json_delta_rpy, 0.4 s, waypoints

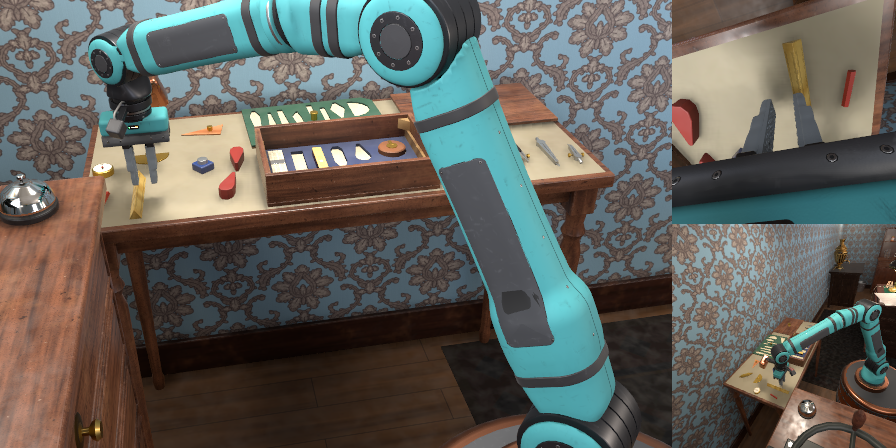R 784 366 55, 0 -1 -100, 35 94 -1, 21. Camera -411 651 688, 74 -42 -53, -50 -87 -2

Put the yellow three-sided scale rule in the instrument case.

{"arm": {"position": {"x": 4.3, "y": 20.3, "z": -5.7}, "rotation": {"roll": 0.4, "pitch": 0.0, "yaw": -0.1}}}
